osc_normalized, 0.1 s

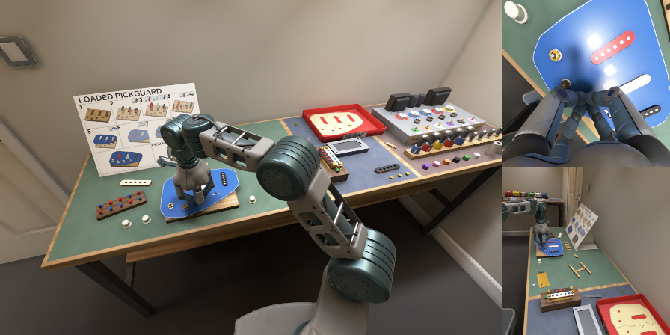R 476 313 45, 0 0 -100, 42 -91 0, 1, tips 0 -9 155, 10 0 155, 0 10 155, -9 0 155. Base. Head -3 44. Camera 21 159 615, 72 -3 -69, -5 -100 0

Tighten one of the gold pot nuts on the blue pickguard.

[0.000, 0.001, -0.003, 0.002, 0.000, -0.211, 1.00, 0.000, 0.000, 0.000, 0.000, 0.000, 0.000, 0.000, 0.000, 0.000, -0.005, 0.000, 0.007, 0.000, 0.000, 0.000, 0.000, 0.000]
